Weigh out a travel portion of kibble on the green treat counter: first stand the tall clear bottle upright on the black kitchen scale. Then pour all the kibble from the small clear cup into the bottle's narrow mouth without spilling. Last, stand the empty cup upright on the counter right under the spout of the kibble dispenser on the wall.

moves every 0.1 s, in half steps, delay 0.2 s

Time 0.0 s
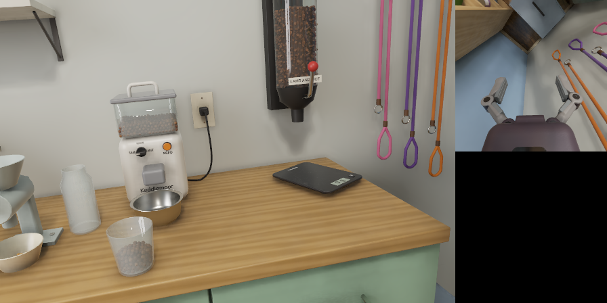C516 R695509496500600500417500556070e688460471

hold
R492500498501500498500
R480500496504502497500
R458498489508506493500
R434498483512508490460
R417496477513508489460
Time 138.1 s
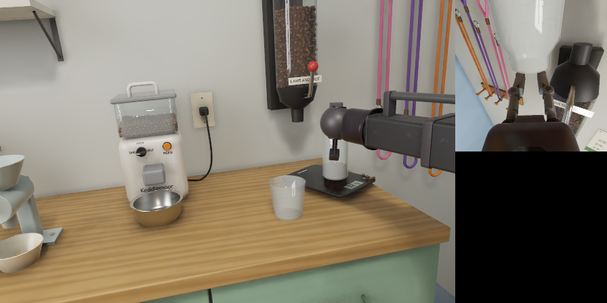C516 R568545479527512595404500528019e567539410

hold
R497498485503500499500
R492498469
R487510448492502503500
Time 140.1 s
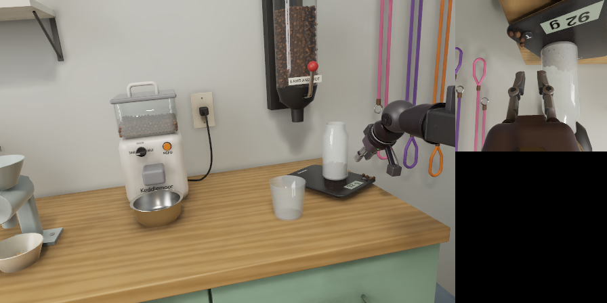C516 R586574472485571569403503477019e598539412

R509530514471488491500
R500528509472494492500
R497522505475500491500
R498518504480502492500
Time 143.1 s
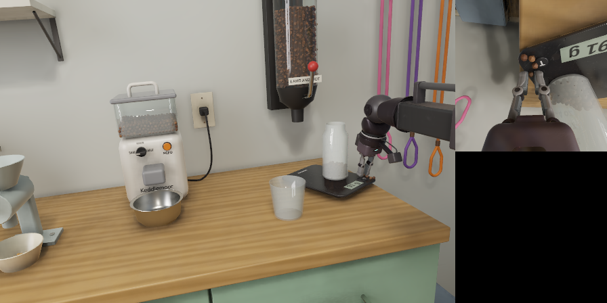C516 R588586477491596525406500465009e598539440

R500498500502500501500
R500498500504500502500
R502496501505500503500
R502496501507500504500
R501494498510500503500
R500492500512500504500
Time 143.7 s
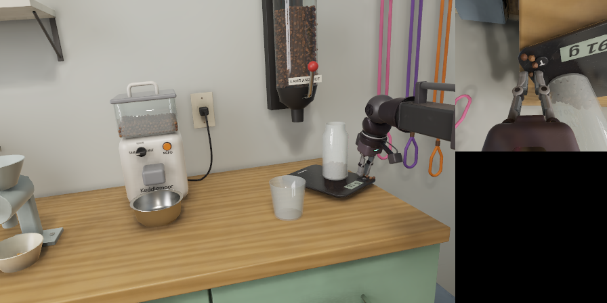C516 R588586477489596528406500465009e599539439

R500492500512500504500
R500492500512500504500
R501492498512500504500
R501492498509500505500
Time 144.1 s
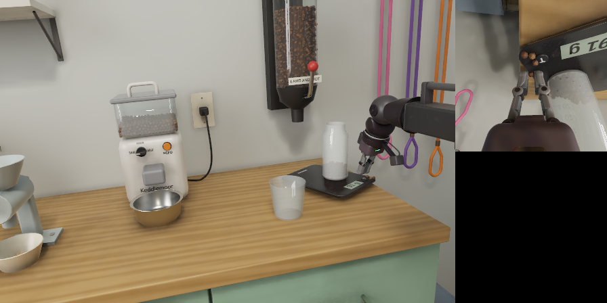C516 R588584477487592536406500465009e600539434

R500496500505500503500
hold
hold
hold
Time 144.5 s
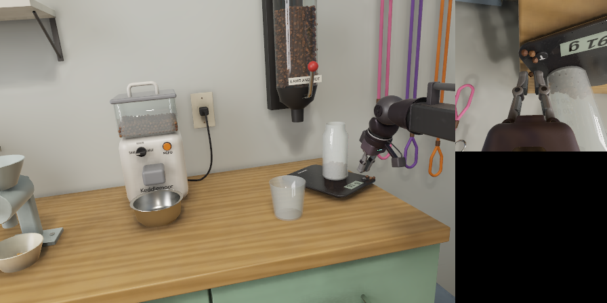C516 R588583477485590541406500465009e601539432

R501496498503498504500
R501494498506492505500
R499488497511486508500
R498482495518482514500
R499476493521478516500
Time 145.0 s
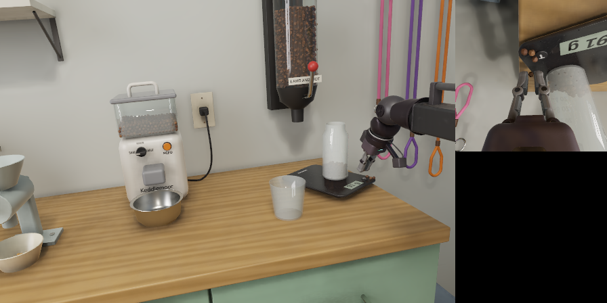C516 R588583477482589543407499463009e603539431

R498472490521476516500
R496472491521476516500
R496470491522478518500
R493468492522478518500
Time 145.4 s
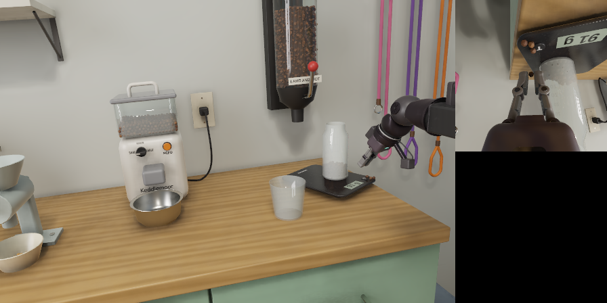C516 R588578475466579550414496448009e609539426

R493464492522478518500
R493462492523478517500
R494464490521478516500
R492464485519476515500
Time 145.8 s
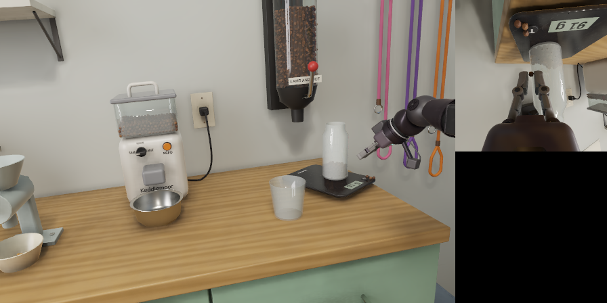C516 R586571474448565555425495434009e615540421

R493464483519474515500
R489458490522480518500
R484450501524488524500
R481446510522496527500
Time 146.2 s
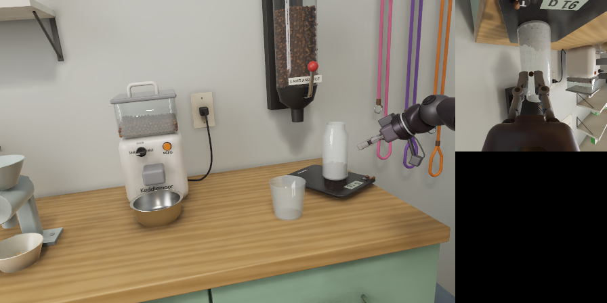C516 R585564471432550553438498422009e621539419

R478444516521500529500
R472446524519502528500
R464452529516502526500
R459468530509500516500
